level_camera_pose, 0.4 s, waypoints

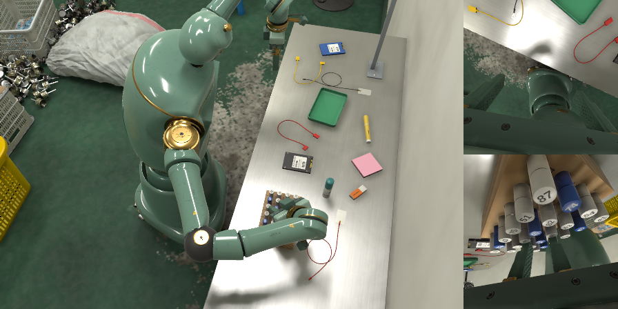R 84 1126 566, -37 71 61, -86 -1 -51, 27. L 105 977 1082, 0 100 0, -8 0 -100, 110. Base. Camera 1206, -4 83 56, 100 5 0
R521782391463571561414499449027 L526744521500600500492500400110 B500500500

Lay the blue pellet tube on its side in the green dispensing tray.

R521782391463571561414499449008
